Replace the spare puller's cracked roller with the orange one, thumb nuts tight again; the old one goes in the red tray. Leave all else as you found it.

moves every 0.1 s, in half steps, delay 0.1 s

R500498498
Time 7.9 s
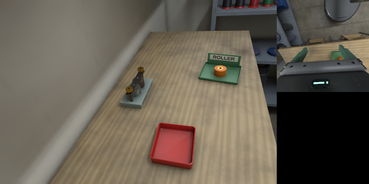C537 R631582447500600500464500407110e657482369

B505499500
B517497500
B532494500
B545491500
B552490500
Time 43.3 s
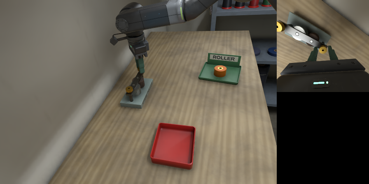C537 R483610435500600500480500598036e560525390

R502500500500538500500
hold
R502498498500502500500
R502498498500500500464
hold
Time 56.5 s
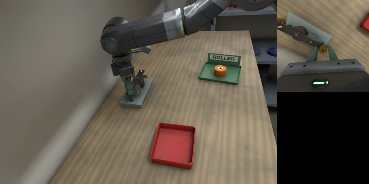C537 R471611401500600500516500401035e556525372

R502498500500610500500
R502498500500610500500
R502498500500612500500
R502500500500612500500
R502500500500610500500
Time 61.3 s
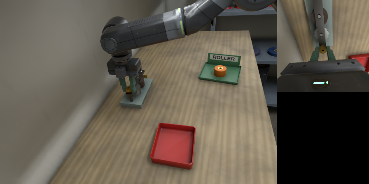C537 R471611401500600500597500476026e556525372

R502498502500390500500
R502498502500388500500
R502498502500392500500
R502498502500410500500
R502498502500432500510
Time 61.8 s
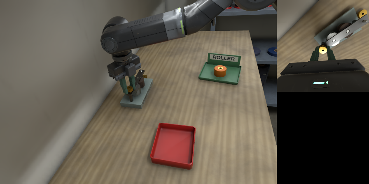C537 R472611401500600500570500571026e556525372

R502498502500460500500
hold
hold
hold
hold
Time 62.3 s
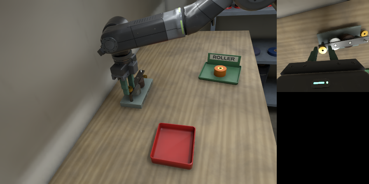C537 R472611401500600500543500590036e556525373

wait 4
R502498498
hold
hold
hold
R502498500500546500500
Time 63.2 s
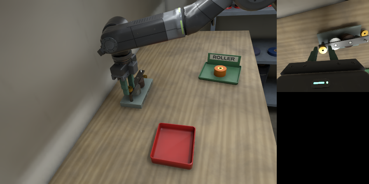C537 R472611401500600500543500590036e556525372

R502498500500592500500
R502500500500610500500
R502500500500612500500
R502498500500612500500
R502496500500610500500
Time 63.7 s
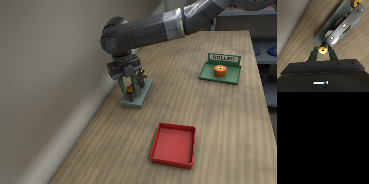C537 R471611401500600500593500536036e556525372

R502498500500610500500
R502498500500612500500
R502498500500612500500
R502498500500610500500
R502498500500610500500
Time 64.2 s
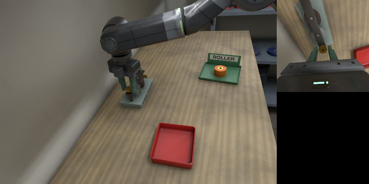C537 R471611401500600500578500437036e556525372

R504498500500612500500
R504498500500612500500
R502498500500610500500
R502500500500610500500
R502500500500612500500
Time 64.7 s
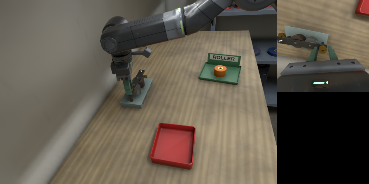C537 R472610401500600500485500401036e556525372

R502498500500612502500
R502498502500610502500
R502498500500610500500
R502498500500612500500
R502498500500612500500
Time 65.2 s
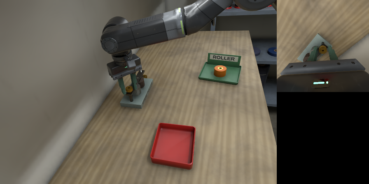C537 R472611401500600500407500463036e556525372

R502498500500610500500
R502498500500610502500
R502498500500612502500
R504498500500612500500
R502498502500608500500
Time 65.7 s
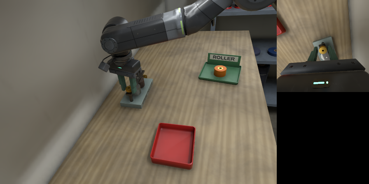C537 R471611401500600500422500562036e556525372

R502498502500590500500
R502498500500568500500
R502498500500538500500
hold
R502498500500502502500
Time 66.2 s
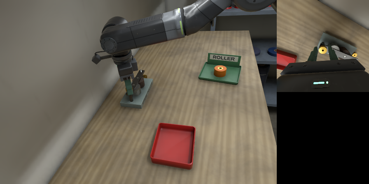C537 R471611401500600500483500599036e556525372

R502498500500500502464
hold
hold
hold
hold
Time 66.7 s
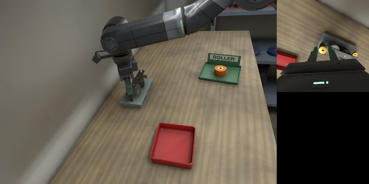C537 R471610401500600500484500599036e556525372

hold
hold
hold
R502498500500454500500
R502498500500408500500
R502498500500390500500
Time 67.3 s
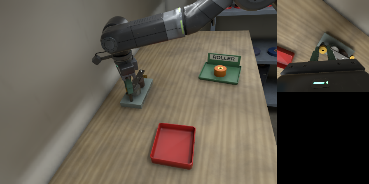C537 R471610401500600500461500592026e556525372

R502498500500388500500
R502498500500388500500
R502498500500390500500
R502498500500390500500
R502498500500388500500
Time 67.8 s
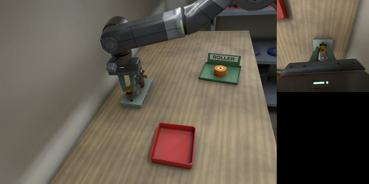C537 R472610401500600500401500513026e556525372

R502498500500388500500
R502498500500388500500
R502498500500390500500
R502498500500390500500
R502498500500388500500
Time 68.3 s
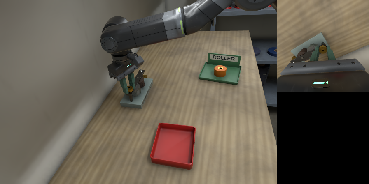C537 R472610401500600500439500421026e556525373

R502498500500388500500
R502498500500388500500
R502498500500390500500
R502498500500390500500
R502498500500388500500
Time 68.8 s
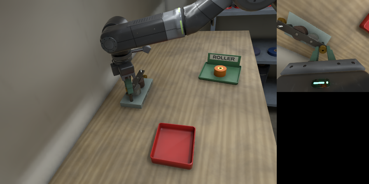C537 R472610401500600500538500407026e556525372

R502498500500388500500
R502498500500388500500
R502498500500390500500
R502498500500390500500
R502498500500388500500
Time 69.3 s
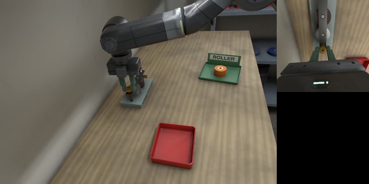C537 R472610401500600500599500486026e556525372

R502498500500388500500
R502498500500388500500
R502498500500392500500
R502498500500410500500
R502498500500432500510
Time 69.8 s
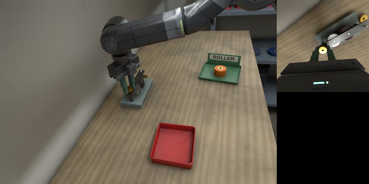C537 R471610401500600500564500577026e556525372

R502498500500462500509
R502500500500486500500
hold
hold
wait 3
R502498500500546500500
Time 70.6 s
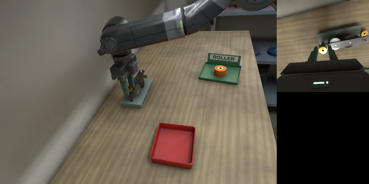C537 R471610401500600500543500590035e556525372

R502498500500594500500
R502498500500610500500
R502498500500610500500
R502498500500612500500
R502498500500612502500
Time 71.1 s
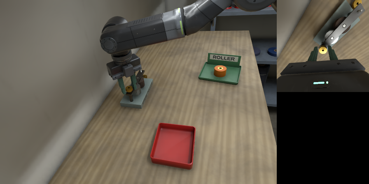C537 R471610401500600500593500536035e556525372

R504498500500610502500
R504498500500610500500
R502498500500612500500
R500498500500612500500
R502498500500610500500
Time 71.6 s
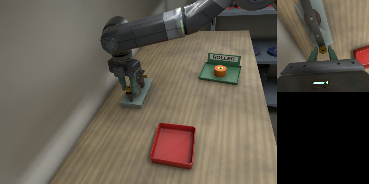C537 R472610401500600500578500437035e556524372

R502498500500610500500
R502498500500612500500
R502498500498612500500
R504498500498610500500
R504498502500610500500
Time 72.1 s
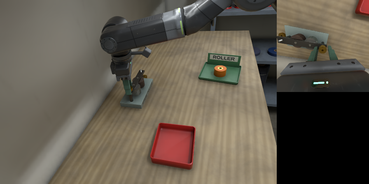C537 R471610401500600500485500401035e556525372

R502498500500612500500
R502498500500612500500
R502498500500610500500
R502498500500610500500
R502498500500612500500
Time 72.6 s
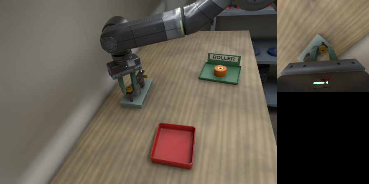C537 R472610401500600500407500463035e556525372

R502500500500612500500
R502500500500610502500
R502498500500610500500
R502496500500612500500
R502498500500608500500
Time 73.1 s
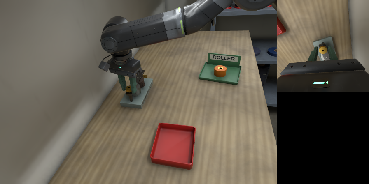C537 R472610401500600499422500562035e556525373

R502498500500590500500
R502498500500568500500
R502500500502538500500
R502498500502514500500
hold
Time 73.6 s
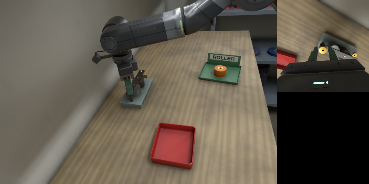C537 R471610401500600500483500599035e556525372

R502498502500500500465
hold
hold
hold
hold
hold
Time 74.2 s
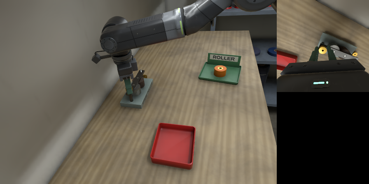C537 R471610401500600500484500599026e556525372

hold
hold
R502498500500452500500
R502498500500406500500
R502498500500390500500
R502498500498390500500
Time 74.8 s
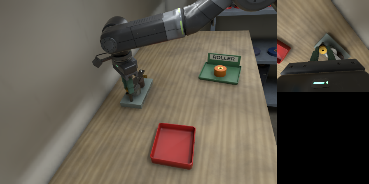C537 R471610401500600500443500582026e556525372

R502498500498390500500
R502498500500390500500
R502498500500388500500
R502498500500388500500
R502498500500388500500
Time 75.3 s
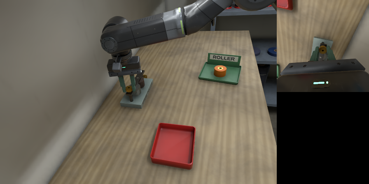C537 R472610401500600500400500492026e556525372

R502498500500388500500
R502498500500390500500
R502498500500390500500
R502498500500388500500
R502498500500388500500
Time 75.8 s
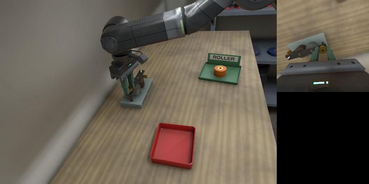C537 R472610401500600500457500410026e556524372

R502498500500390500500
R502498500500390500500
R502498500500388500500
R502498500500388500500
R502498500500388500500
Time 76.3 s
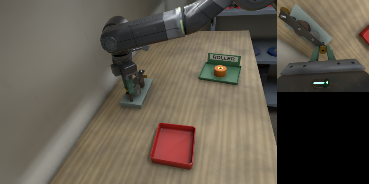C537 R472610401500600500556500417026e556525373

R502498500500388500500
R502498500500390500500
R502498500500390500500
R502498500500388500500
R502498500500388500500
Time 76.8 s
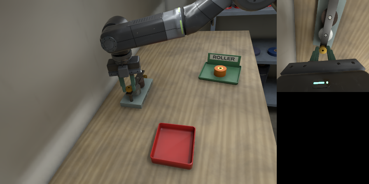C537 R472610401500600500600500507026e556525373

R502498500500390500500
R502498500500392502500
R502498500500408502500
R502498500500430500510
R502498500500462500509
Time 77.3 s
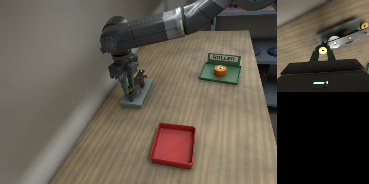C537 R471610401500600500553500585026e556525372

hold
hold
R502498500500500500500
hold
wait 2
R504498500500546500500
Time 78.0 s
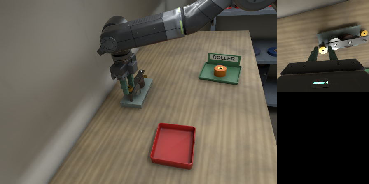C537 R471610401500600500543500590035e556525372

R504498500500594500500
R502498500500610502500
R502498500500610502500
R502498500500610500500
R502498500500612500500
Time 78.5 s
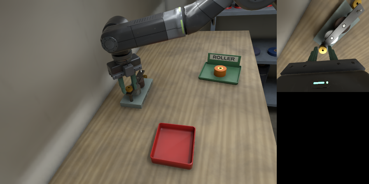C537 R472610401500600500593500536035e556524372

R502498500500612500500
R502498500500610500500
R502498500500610500500
R502500500500612500500
R502498500500612500500
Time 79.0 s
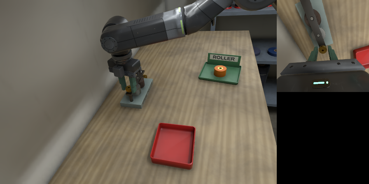C537 R471610401500600500578500437035e556524372

R502498500498610500500
R502498500500610500500
R502498502500612500500
R502498500500612500500
R502498500500612502500
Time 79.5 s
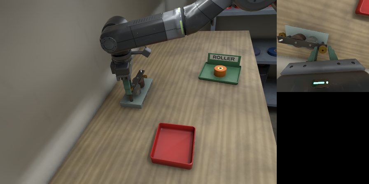C537 R471610401500600500485500401035e556525372

R502498500500610502500
R504498500500610500500
R502498500500612500500
R502500500500612500500
R502498500500610500500
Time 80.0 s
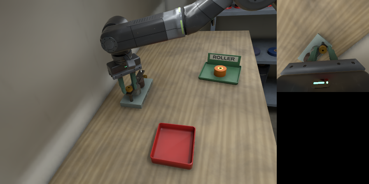C537 R471610401500600500407500464035e556525372

R502498500500610500500
R502498500500612502500
R502498500500612502500
R502498500500610500500
R502498500500606500500
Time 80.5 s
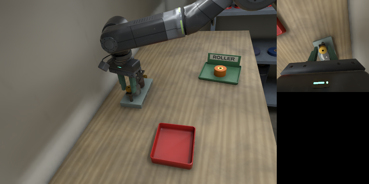C537 R471610401500600500422500563035e556525372

R502498500500592500500
R504498500500570502500
R502500502500538502500
R502498500500512500500
R502498500
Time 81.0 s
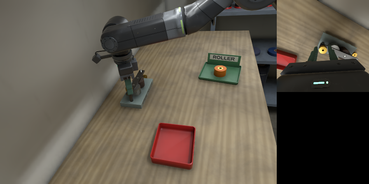C537 R472610401500600500483500599035e556524372

R502498500500500500465
hold
hold
hold
hold
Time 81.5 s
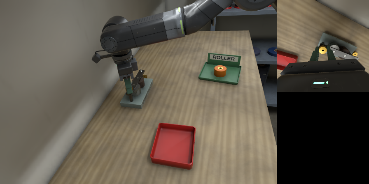C537 R471610401500600500484500599026e556525372

hold
R502498500500454500500
R502498500500410500500
R502498500500394500500
R502498500500394500500
R502498500500392500500
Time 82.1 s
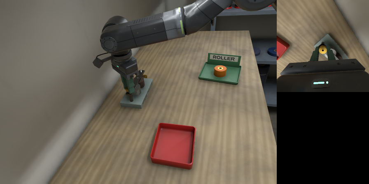C537 R471610401500600500436500577025e556525372

R502498500500392500500
R502498500500392500500
R502498500500394500500
R502498500500394500500
R502498500500392500500
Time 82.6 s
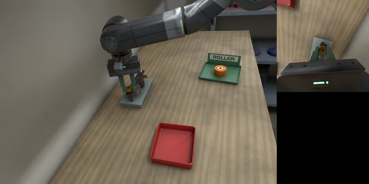C537 R472610401500600500401500487025e556525372

R502498500500392500500
R502498500500392500500
R502498500500392500500
R502498500500394500500
R502498500500394500500
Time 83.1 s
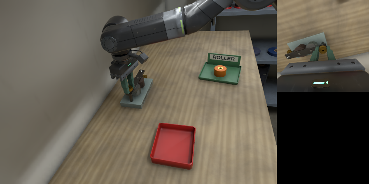C537 R472610401500600500458500409025e556524372

R502498500500392500500
R502498500500392500500
R502498500500394500500
R502498500500394500500
R502498500500392500500
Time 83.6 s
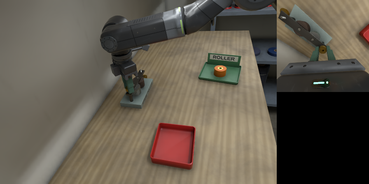C537 R472610401500600500554500416025e556525372

R502498500500392500500
R502498500500392500500
R502498500500392500500
R502496500500394500500
R502494500500394500500
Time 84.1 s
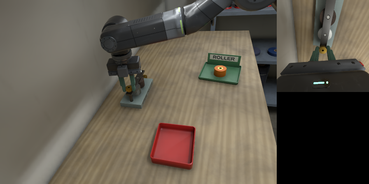C537 R472610401500600500600500501025e556525372

R502494500500396500500
R502492500500412500500
R502496500500434502500
R502496500500464502500
hold
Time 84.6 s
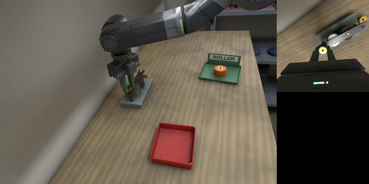C537 R471609401500600500565500576025e556524372

hold
hold
R502490500
R502480498
R498476484500510500500
R492478468500520500500
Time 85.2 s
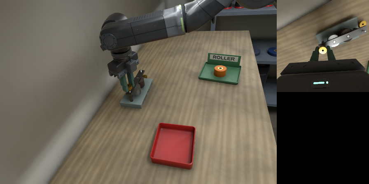C537 R471607401500600500561500579025e557523372

R486488452500528500500
R482500444500532500500
R484520448500534500500
R486540458498534500500
R492554474498534500500
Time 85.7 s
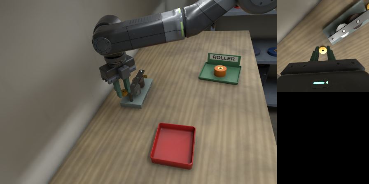C537 R467607389500600500579500561025e555525366

R498560486500534500500
R502564494500532500500
R502562500500530502500
R502550502500522502500
R502534502500510500515
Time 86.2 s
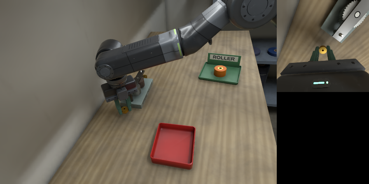C537 R466623385500600500594500533025e550532364

R504518500500504500500
hold
hold
hold
hold
